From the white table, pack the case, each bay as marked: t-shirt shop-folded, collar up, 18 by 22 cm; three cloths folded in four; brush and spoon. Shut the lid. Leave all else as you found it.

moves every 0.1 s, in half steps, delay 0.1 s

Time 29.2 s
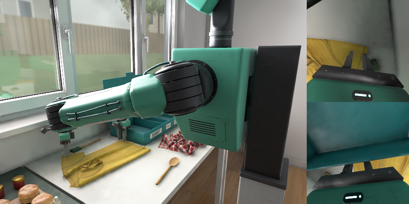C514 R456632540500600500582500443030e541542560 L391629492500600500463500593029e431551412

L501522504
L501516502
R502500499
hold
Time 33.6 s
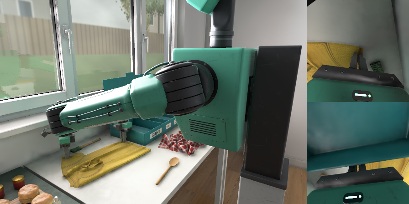C514 R458634539499600500582500442006e542543561 L392633491500600500466500594006e431552410

R503498498 L500482503497496495500
R503494498 L501474504495496493500
R502490499 L502466503494496495500
R502486499 L503462500494494495500
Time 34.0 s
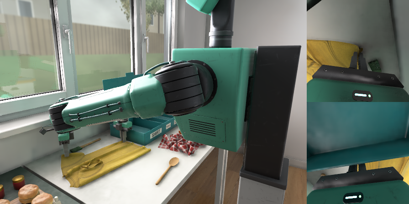C514 R458633539500600500582500442006e543542561 L391628492505600496464505593006e432550414

R502484499502498499500 L503458500494494495500
R502484499 L504458499497492495500
R503486498500500500500 L506458498497492495500
R505486497 L508460497495494496500
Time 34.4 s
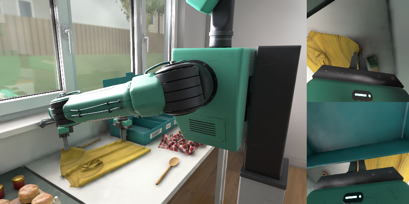C514 R458630539500600500582500443006e543541561 L392620492509599493459510591006e432547415

R507488495 L508462497496494498500
R508488497 L506454501500494500500
R509488496500500500500 L502450503
R508490494 L501446504505496504500
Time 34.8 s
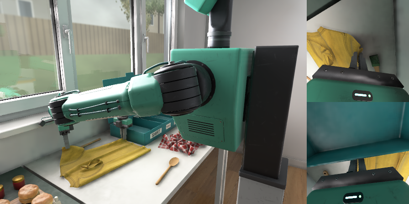C514 R459628539501600500582499443006e544540562 L394619491515598488457517589006e432546416

L497448507
R507496495
hold
hold
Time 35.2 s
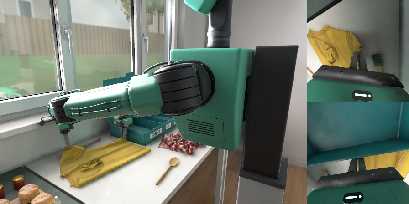C514 R459628538501600500582499443006e544540563 L395618490519597485457522588006e433546418

hold
hold
R506496498
R508496497
hold
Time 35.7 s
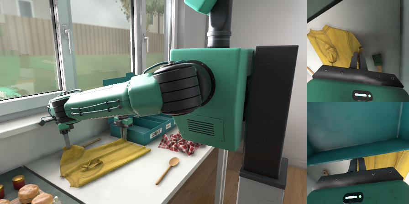C514 R460628538501600500582499443006e545540563 L395618490519597485457522588006e433546418

hold
hold
L490470510
L493484507
L498498501514498520500e483498468
